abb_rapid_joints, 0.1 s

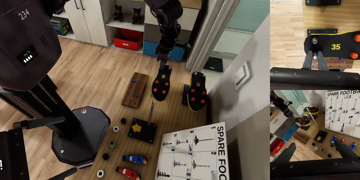R joints -38 56 67 144 -71 22 -80, 370 -241 334, 53 64 -56, 56 -76 -33, 110. L joints 109 38 -127 81 -67 19 -56, 558 276 149, 0 0 -100, -15 -99 0, 14. Torso joints 737. Base. Camera 551 -282 669, -15 57 -81, 97 25 0
T_ROB_R: MoveAbsJ [-38.0,55.9,67.3,144.2,-70.7,21.5,-79.6], vmax, fine, tool0;
T_ROB_R: g_MoveTo 110.0;
T_ROB_L: MoveAbsJ [109.3,37.8,-127.3,81.3,-67.0,18.7,-56.2], vmax, fine, tool0;
T_ROB_L: g_MoveTo 14.2;
Set_torso [737.2];
Set_base [0.0,0.0,0.0];

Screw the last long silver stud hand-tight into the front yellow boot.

T_ROB_R: MoveAbsJ [-38.0,55.9,67.2,144.2,-70.6,21.5,-79.6], vmax, fine, tool0;
T_ROB_L: MoveAbsJ [109.1,37.7,-127.0,81.0,-67.3,18.7,-85.0], vmax, fine, tool0;
T_ROB_L: g_MoveTo 8.3;
Set_base [0.1,-0.1,0.0];
